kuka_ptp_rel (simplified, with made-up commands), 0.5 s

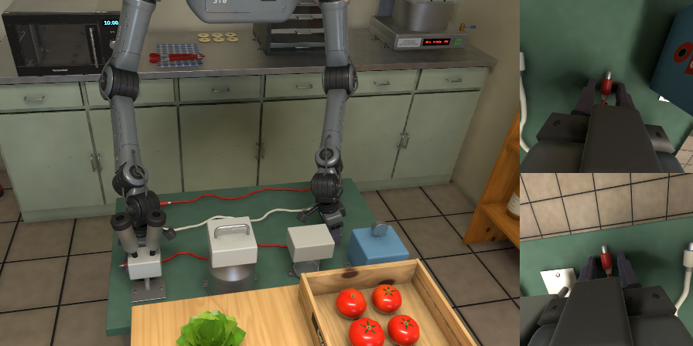R joints 7 22 -22 59 -17 -61 123, 399 -370 15, 1 -26 -96, -100 -4 0, 39. L joints 5 12 -30 64 -1 -70 121, 379 240 15, -1 26 -97, 100 3 0, 40. Torso joints 698. Base. Camera 1336 -236 966, -80 19 -57, 20 98 5

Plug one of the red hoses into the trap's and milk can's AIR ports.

R: GRIP(0.0)
L: PTP_REL {A1 -0.07, A2 -0.01, A3 0.09, A4 0.04, A5 0.10, A6 -0.03, A7 0.07}
L: GRIP(0.0)
